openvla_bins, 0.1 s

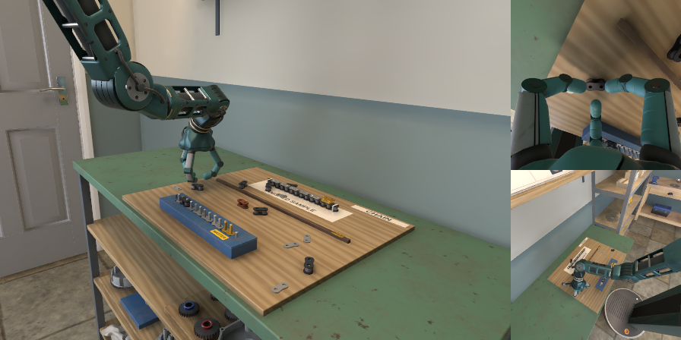R -165 29 999, -3 96 29, 73 22 -65, 32, tips 0 -24 136, 21 12 137, -21 12 137. Base. Camera 368, 3 -95 -30

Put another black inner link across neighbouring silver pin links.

128 128 128 128 128 128 54 128 128 128 128 128 128 128 128 128 128 128 128
